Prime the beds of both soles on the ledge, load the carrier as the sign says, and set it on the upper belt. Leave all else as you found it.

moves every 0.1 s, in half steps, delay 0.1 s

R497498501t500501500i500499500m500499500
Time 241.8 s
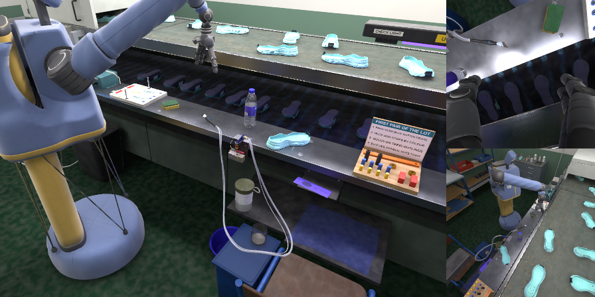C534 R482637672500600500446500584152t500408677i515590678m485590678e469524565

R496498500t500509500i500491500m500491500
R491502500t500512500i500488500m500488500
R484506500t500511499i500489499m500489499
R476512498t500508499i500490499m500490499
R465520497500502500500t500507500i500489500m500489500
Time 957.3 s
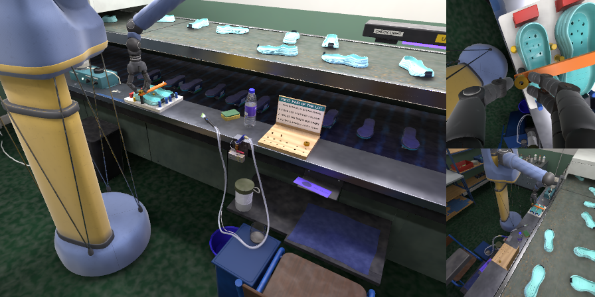C534 R381677675500600500576500565027t500474677i515524678m485524678e469529679

hold
hold
hold
R496500500498512499500t500505500i500494500m500495500e511518488
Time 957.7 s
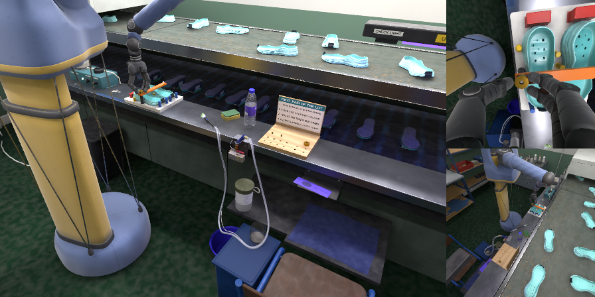C534 R381676675500600500567500574027t500474677i515524678m485524678e470528679

R496500500498530499500e521538475
R496500500498558499500t500505500i500494500
R497498501501584498500t500500499i500500499m500495500
R497498501501598498500t500502499i500498499m500499500
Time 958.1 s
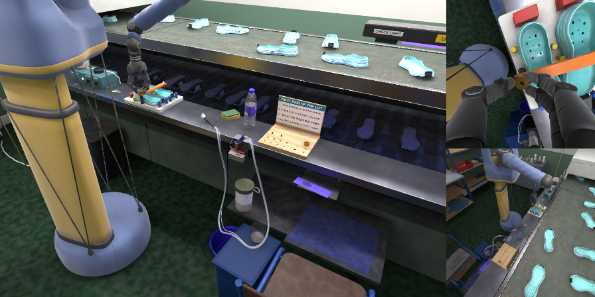C534 R381677675500600499586501551020t500477677i515520679m485520678e472533676

R495498502500600500500t500506498i500496499m500498499
R497498501500600500500t500509497i500494498m500496498
R499498502500602500500i500493498m500495498e513520480
R499498502498602499500m500494498
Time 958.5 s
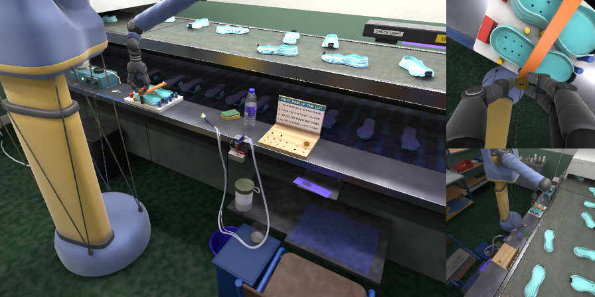C534 R381677675500600500598500480017t500479676i515519678m485518678e475539672

R499498502498600499500m500495498
R499498502500600500500e514520478
R500498500501600498500
R500498500501602498500
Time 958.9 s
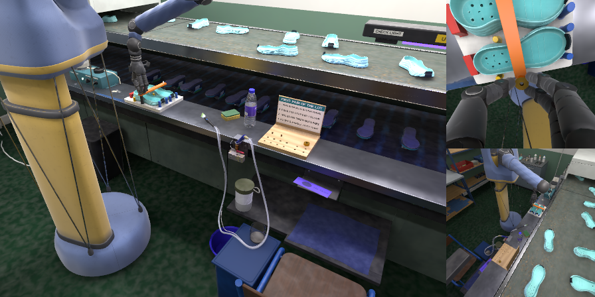C534 R381677676499600499559500419017t500479676i515519678m485518678e477543669

R500498500500602500500e513518480
R500498500500600500500
R500496500500600500500
R501496498498600499500
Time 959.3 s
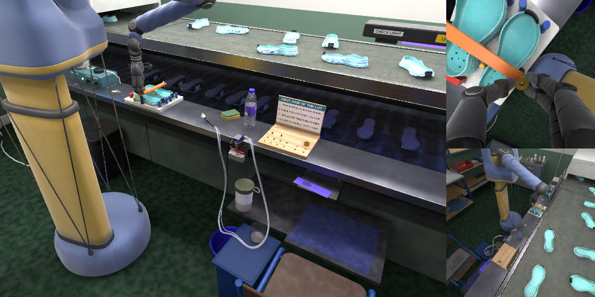C534 R381677676499600500490500401017t500479676i515519678m485518677e479547665

R501498498498598499500e509514484
R499498497500594500500e505494496
R499496497500594500500
R499496497500594500500
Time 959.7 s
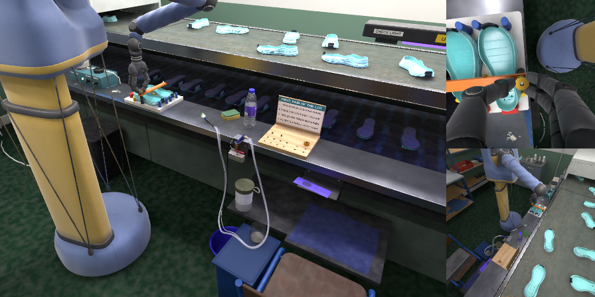C534 R382677676499600500427500431017t500479676i515519678m485519678e480549663

R499496497498596499500e508516486
R499496497498596499500
R497496496500596500500e505512487
R497496496501596498500
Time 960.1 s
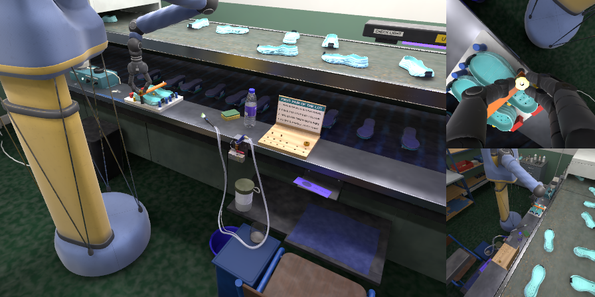C534 R382677675499600500400499495017t500479676i515519678m485519678e481553661

R497496496500596500500
R496496498500596500500
R496496498498598499500e506512489
R496496498498596499500
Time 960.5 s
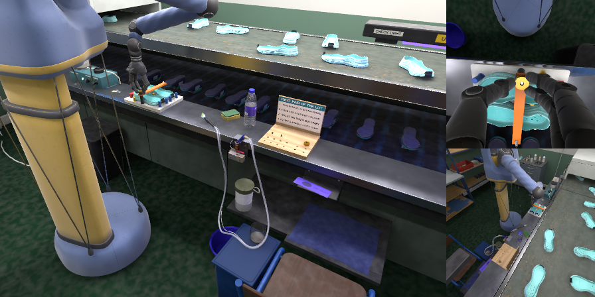C534 R382677675500600501420500561017t500479676i515519678m485518678e482557658

R495496497500596500500
R496496498500596500500e505512487
R496496498500568500500
R496496498500530500500
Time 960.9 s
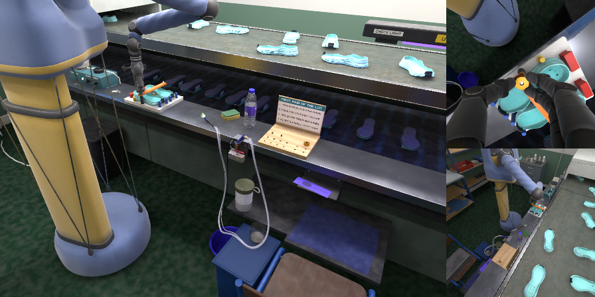C534 R382677675500600500477500597017t500479676i515519678m485518677e482560657

hold
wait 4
R498494499
hold
hold
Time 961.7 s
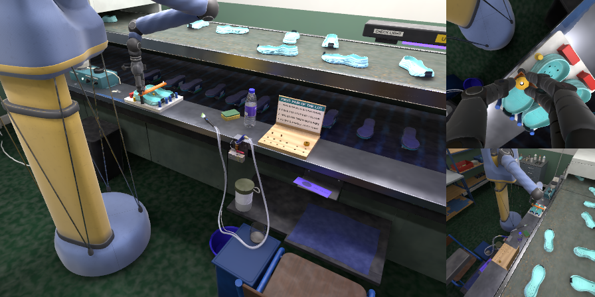C534 R382677675500600500483500599017t500479676i515519678m485518677e482560657

R498494499501488498500t500504499i500496499m500497499e500476513
R498494499501472498500t500501500i500499500m500499500e496458525
R498492499500444500500t500499500i500501500m500501500e498456521
R500492500500416500500t500498500i500502500m500503500
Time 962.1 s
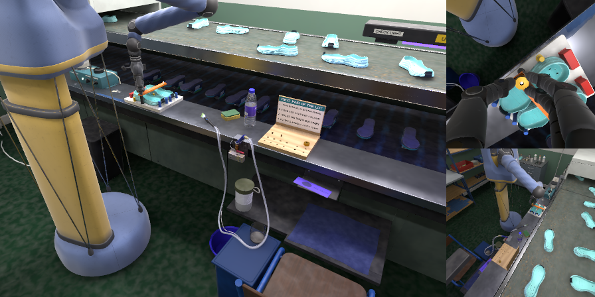C534 R382677675501600501469500595018t500478677i515519679m485519678e481556660

R500492500500404500500t500497500i500503500m500504500
R500494500500404500500
R500496500500404500500e502480505
R497498501500402500500
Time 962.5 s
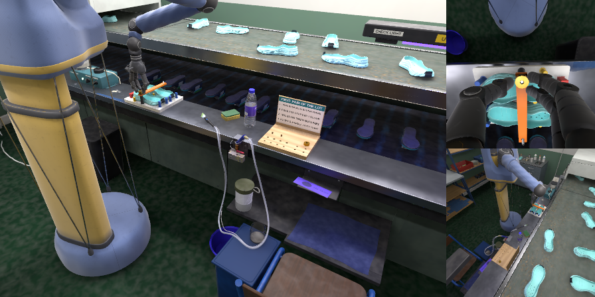C534 R382676675500600500416500554025t500475677i515523679m485522678e481551662

R497496501500404500500
R497498501501406498500i500502499m500501500e506498497
R497498501500408500500
R498498499500406500500i500501500
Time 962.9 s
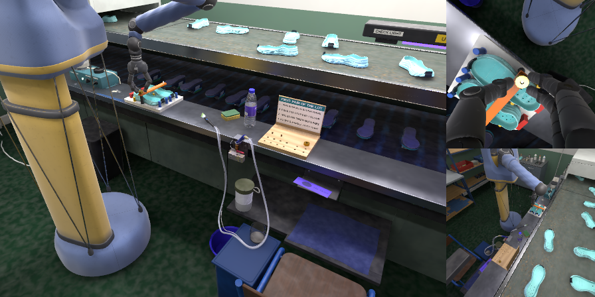C534 R382676676500600500401500487026t500475677i515523678m485523678e480548664

R497496501502406501500m500501500e500482504
R496498500502404501500
R496498500500402500500
R497498501501400498500t500499500e496480512
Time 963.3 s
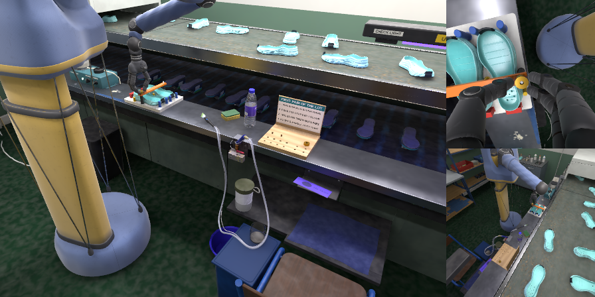C534 R382676676499600500433500426026t500475677i515524678m485524678e480546665

R497496501503400499500
R496496500500400500500e496476512
R496498498500400500500
R495498497500400500500e493478512
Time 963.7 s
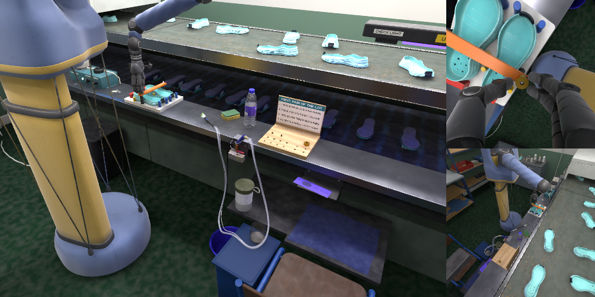C534 R381676676500600500500500400027t500474677i515524678m485524678e478541669

R495498497500400500500
R496496498500398500500e495474513
R496498498502398501500
R497498496502400501500
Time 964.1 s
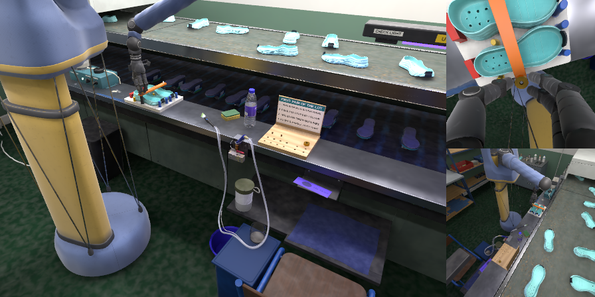C534 R381676676500600500568500426027t500474677i515524678m485524678e475537672

R497498496500400500500e491476513
R497498496500400500500
R496498498500400500500
R497498496500400500500e486480513
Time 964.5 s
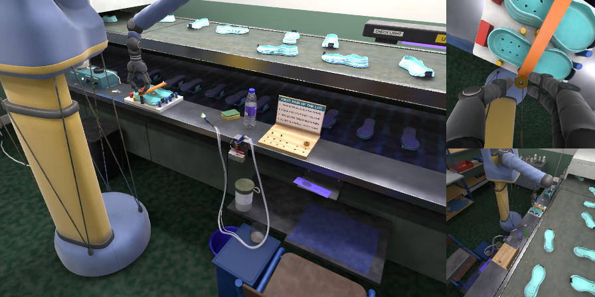C534 R381676676500600500600500491027t500474677i515524678m485524678e472532676

R497500496500400500500
R498500495500400500500e488476514
R499500497500404500500
R499500497500438500500
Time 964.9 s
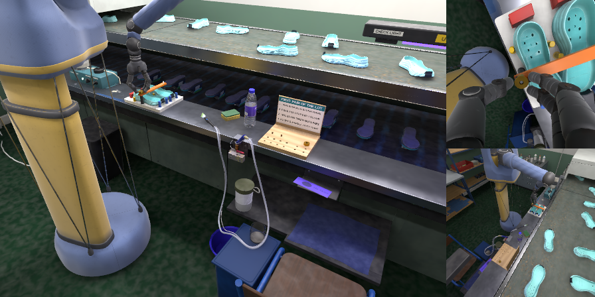C534 R381676675500600500580500560027t500474677i515524678m485524678e469528680

R499500497500476500500
hold
R498496499
Rt500504500i500496500m500497500
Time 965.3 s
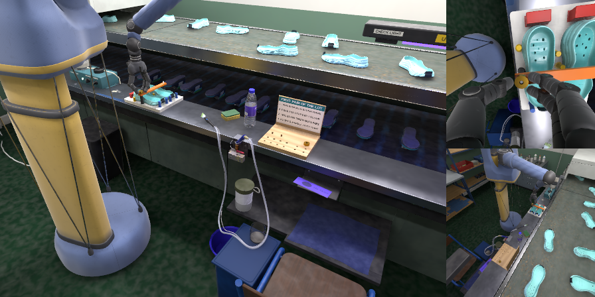C534 R381677675500600499567500574027t500474677i515524678m485524678e468526681

R496498500500510500500t500505500i500494500m500496500e518520483
R496500500502524501500t500505500i500494500m500496500e532540467
R496500498502554501500t500500499i500498499m500496500
R497498501500584500500m500495500
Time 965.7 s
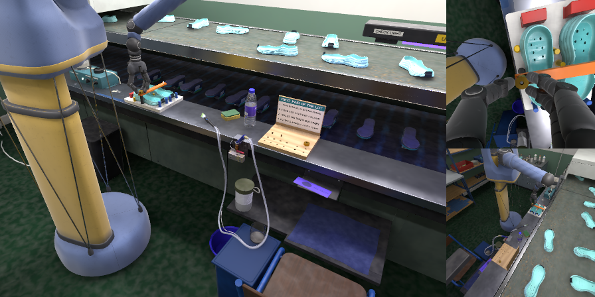C534 R381676675500600500576500565021t500477677i515520679m485521678e471530678

R496500503500598500500t500503499i500497499m500499500
R496498503501600498500t500506499i500495499m500499499
R496498500501600498500t500509498i500494498m500497498
R497498501498602499500t500509498i500493498m500495498e513518484
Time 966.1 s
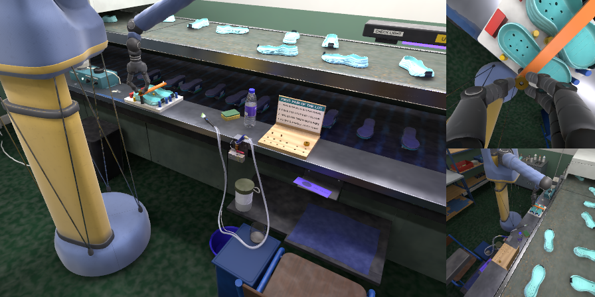C534 R381677675500600500600500501018t500478676i515519678m485519678e474536674

R499498502500602500500
R500498500500600500500
R500498500500600500500t500507497
R500498500498600499500e511518483
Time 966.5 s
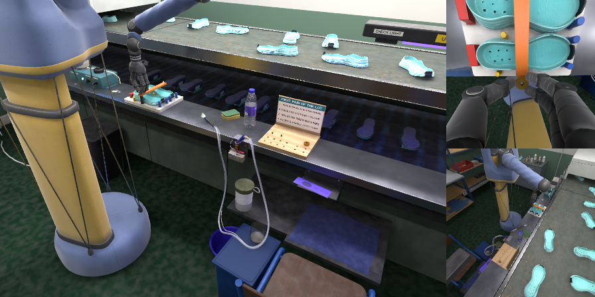C534 R381677676499600500574500433017t500479677i515518678m485519678e476541670

R500498500499600497500
R500498500499602497500
R500498500500602500500e511520479
R500498500500600500500
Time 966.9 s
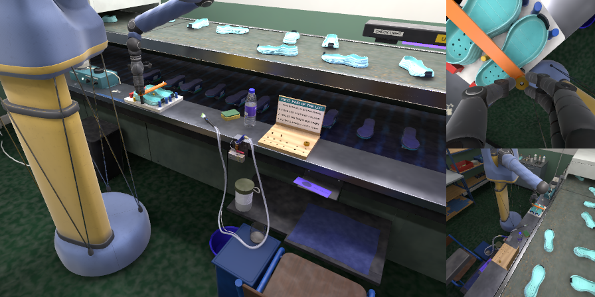C534 R381677676500600500509500400017t500479676i515518678m485519678e478545667

R500496500500600500500
R499498497500600500500e510516482
R499498497500596500500e507500492
R499496497498594499500e505496496
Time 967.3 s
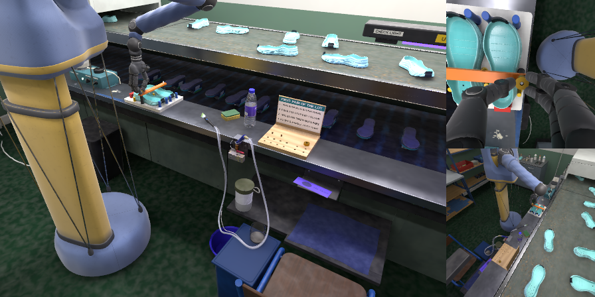C534 R382677676500600500441500419017t500479676i515518678m485519678e480549664

R499496497498596499500
R499498497500598500500e510514482
R499496497500600500500
R497496496500600500500
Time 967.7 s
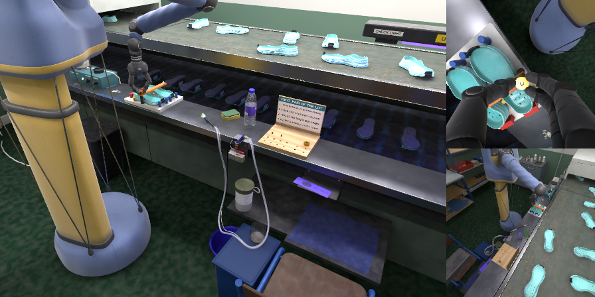C534 R382677675500600500403500477017t500479676i515519678m485519678e481550663

R496498498498600499500e509518484
R496496498498600499500
R496496498500600500500
R496498498500598500500e507514483
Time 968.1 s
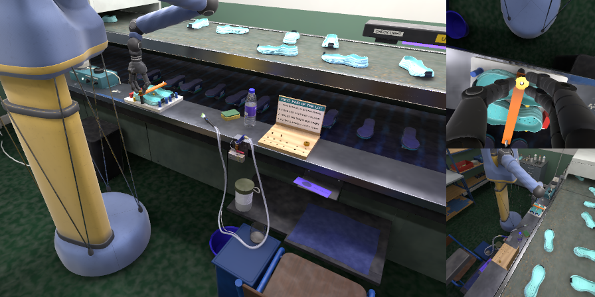C534 R382677675500600500412500548017t500479676i515518678m485519678e481554660

R496496498500598500500
R496496498498596499500
R496496498498592499500e504514488
R496496500501560498500
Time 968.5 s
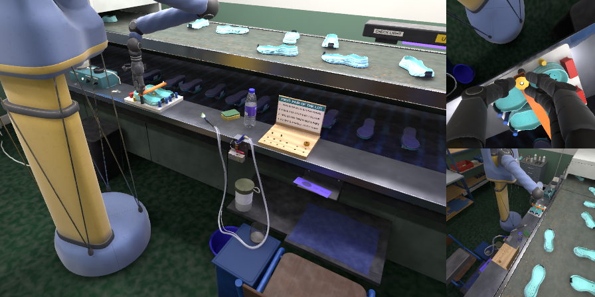C534 R382677675499600499465500594017t500479676i515518678m485519678e482558657

R496496500501524498500
R498496499500504500500
hold
Rt500505498i500495498m500498499
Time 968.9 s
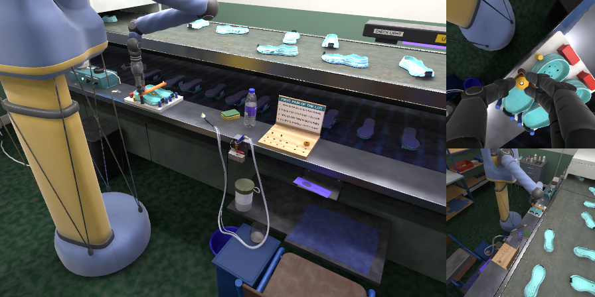C534 R381677675500600500483500599017t500479676i515518678m485519678e482559657

R498496499501490498500t500502500i500498500m500499500e502480508
R498496499501476498500t500499500i500501500m500501500e500462521
R500494500500446500500t500498500i500502500m500502500e501458519
R500494500500416500500t500497500i500503500m500504500
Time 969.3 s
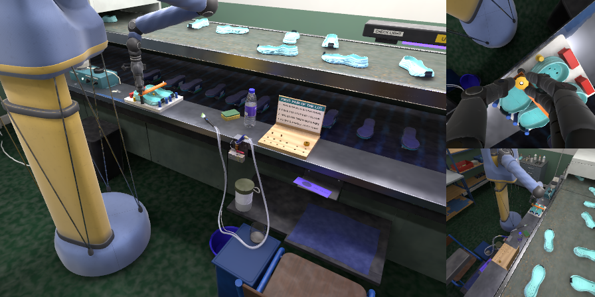C534 R382677675500600500471500596019t500478677i515519679m485519678e481555660

R500494500502402501500e504476505
R501496498500400500500t500498500
R498496499500402500500t500500499
R498496499500406500500i500500499
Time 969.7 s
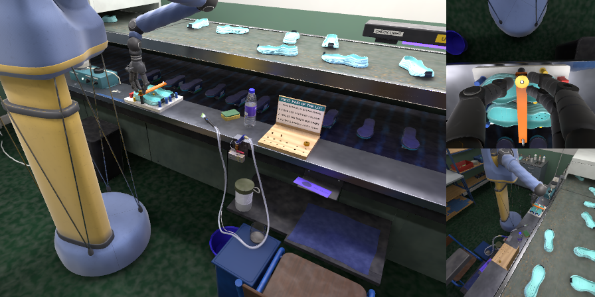C534 R382676675500600500416500554025t500475677i515523679m485523678e481550663

R497496501500406500500i500502499
R497498501500404500500m500501500
R497498501502400501500t500499501
R497498501502400501500
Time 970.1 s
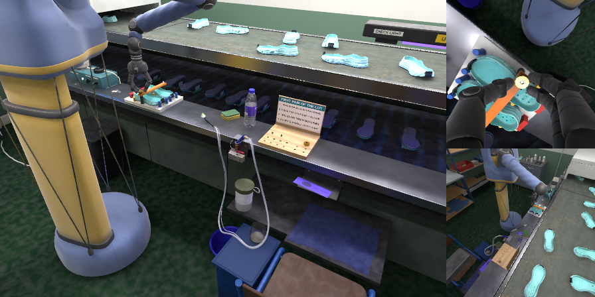C534 R382676676500600500401499487026t500475676i515524678m485523678e480547664

R497498501501400498500
R497498501501400498500e492480514
R497498501500400500500
R496498500500400500500
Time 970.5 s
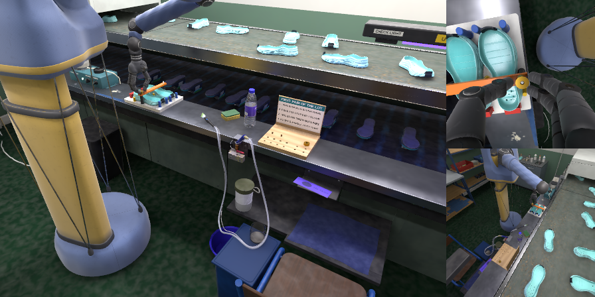C534 R382676676500600500436500424027t500474677i515524678m485524678e479544667

R496496500502400501500e494478511
R496496498502400501500
R496498498500400500500
R496498498500400500500e491478513
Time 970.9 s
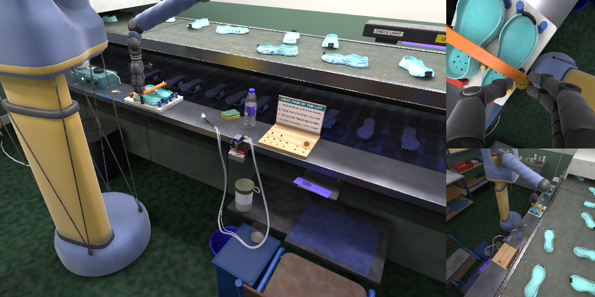C534 R382676676500600500503500400027t500474677i515524678m485524678e477540670

R496498498500398500500
R495496497500398500500
R495498497500400500500e493478512
R496498498502400501500
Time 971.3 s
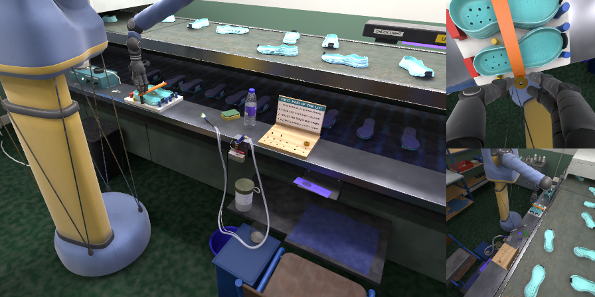C534 R381676676500600499570499429027t500474677i515524678m485524678e474536674

R497498496502400501500
R497498496500400500500e491476513
R497498496500400500500
R497498496500400500500
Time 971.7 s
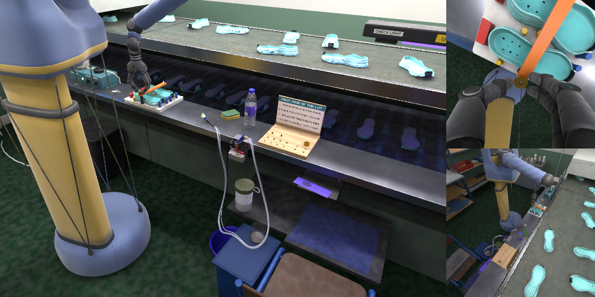C534 R381676676500600500600500494027t500474677i515524678m485524678e471531677

R498500495500400500500e492478511
R499500497500400500500
R499500497500408500500
R499498497500444500500
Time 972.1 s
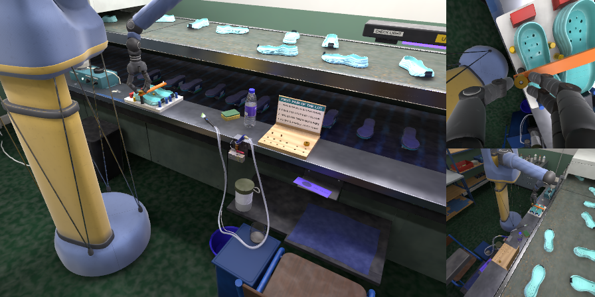C534 R381676675500600500578500562027t500474677i515524678m485524678e468526681

hold
R496498498500498500500
hold
R496498500500504500500t500505500i500495500m500496500
R496500500500514500500e518522483
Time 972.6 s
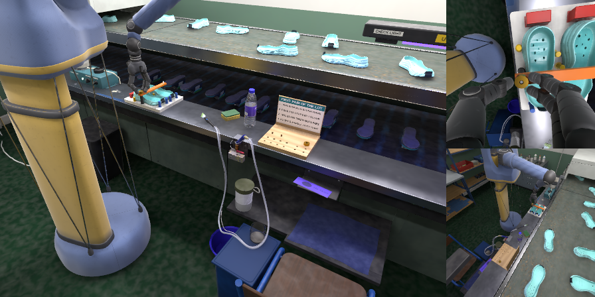C534 R381677675500600500567500574027t500474677i515524678m485524678e467525681

R496500500502530501500t500505500m500496500e533538468
R498500499502560501500t500500499i500499500m500496500
R497498501500586500500t500503499m500499500
R496498503498598499500t500506498i500497499m500498499
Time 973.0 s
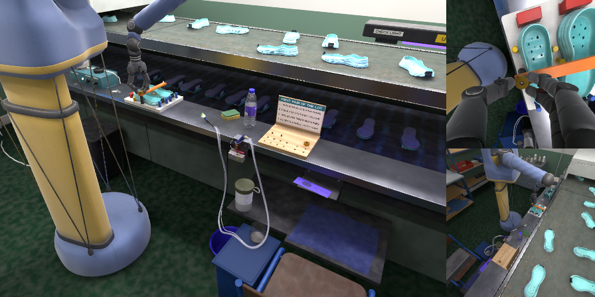C534 R381677675500600500583500556021t500477677i515521678m485520678e471531677

R496498503500600500500t500510497i500495498m500496498
R497498501501600498500i500494498m500495498
R499498502501602498500e513520484
R499498502500602500500
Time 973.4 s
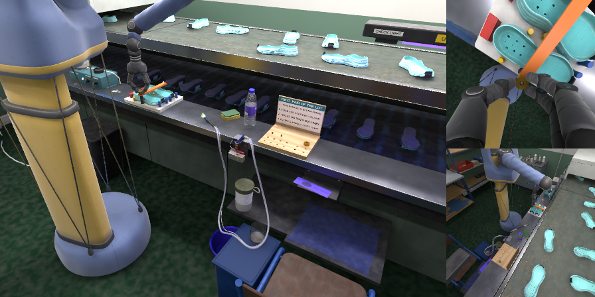C534 R380677675500600500599500487017t500480676i515519677m485519677e474537674

R499498502500600500500
R500498500498600499500e511518483
R500498500498600499500
R500498500501600498500
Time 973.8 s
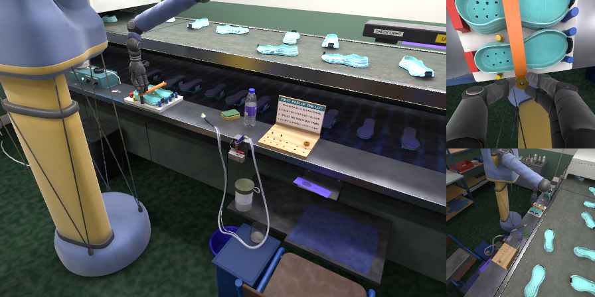C534 R381677676500600500565500424017t500480676i515519677m485519677e476541671

R500498500501600498500e514518483
R500498500500600500500
R501498498498600499500
R501498498498602499500e512518482
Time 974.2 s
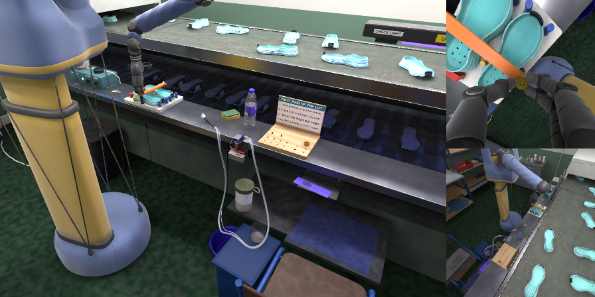C534 R381677676500600500497500400017t500480676i515519677m485519677e478545667

R501498498500602500500
R499496497500600500500
R497496496500598500500t500505498i500497499e505504491
R496498498498596499500t500506498i500497499m500493498e503496499
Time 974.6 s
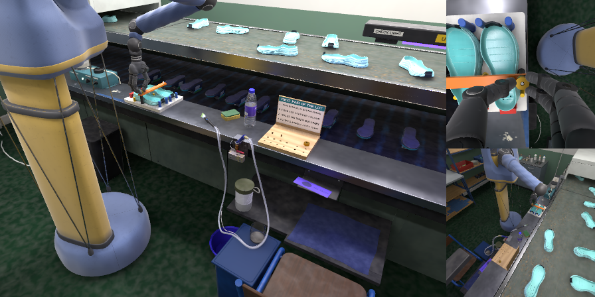C534 R382677676500600500431500428017t500480676i515519677m485520678e480549663

R496498498500500500500t500507498e506500494
R496498503m500491497
hold
hold
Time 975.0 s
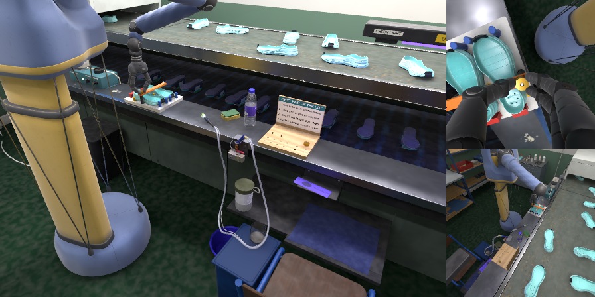C534 R382677675500600500418500442018t500479677i515518677m485521678e480549663

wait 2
Rt500503499i500499500m500496499
Rt500499500i500501500m500501500
Rt500498500i500502500m500502500
Rt500497500i500503500m500503500
Rt500497500i500503500m500503500
hold
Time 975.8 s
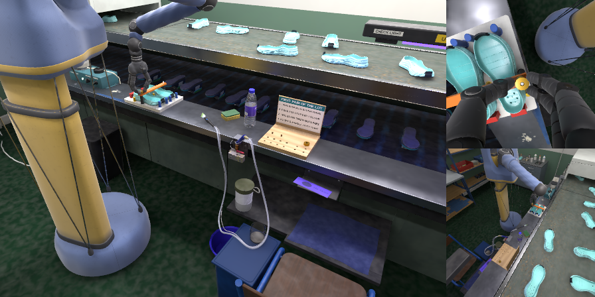C534 R382677676500600500419499441023t500476677i515521677m485523678e480549663

Ri500502500m500501500
Ri500501500
R496496498501508498500m500499500
R496496500501518498500t500499500
R496496500500534500500i500501501
